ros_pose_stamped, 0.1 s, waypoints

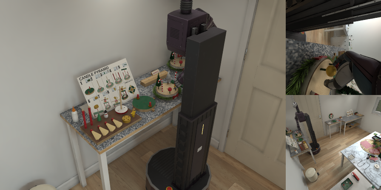R 215 -159 869, 56 31 -77, -50 87 -1, 29, tips 13 11 104, 13 68 105, 5 36 62, -8 34 55, -18 33 50. Base. Camera -874 1145 1949, 61 -55 -57, -67 -74 -1
pose: {position: {x: 0.2152, y: -0.1587, z: 0.8691}, orientation: {x: -0.243, y: 0.908, z: 0.084, w: 0.331}}
gripper: {position: 0.0290}
thumb: {thumb_x: 0.0127, thumb_y: 0.0107, thumb_z: 0.1043}
index: {index_x: 0.0128, index_y: 0.0680, index_z: 0.1051}
middle: {middle_x: 0.0053, middle_y: 0.0365, middle_z: 0.0622}
ring: {ring_x: -0.0083, ring_y: 0.0337, ring_z: 0.0550}
little: {little_x: -0.0179, little_y: 0.0330, little_z: 0.0498}
base: {forward: 0.0000, left: 0.0000, turn_left: 0.000}

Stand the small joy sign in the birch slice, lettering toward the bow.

pose: {position: {x: 0.2085, y: -0.1661, z: 0.8891}, orientation: {x: -0.244, y: 0.907, z: 0.080, w: 0.333}}
gripper: {position: 0.0278}
thumb: {thumb_x: 0.0128, thumb_y: 0.0107, thumb_z: 0.1043}
index: {index_x: 0.0128, index_y: 0.0683, index_z: 0.1051}
middle: {middle_x: 0.0053, middle_y: 0.0365, middle_z: 0.0623}
ring: {ring_x: -0.0083, ring_y: 0.0340, ring_z: 0.0556}
little: {little_x: -0.0175, little_y: 0.0328, little_z: 0.0503}
base: {forward: -0.0005, left: -0.0002, turn_left: 0.000}
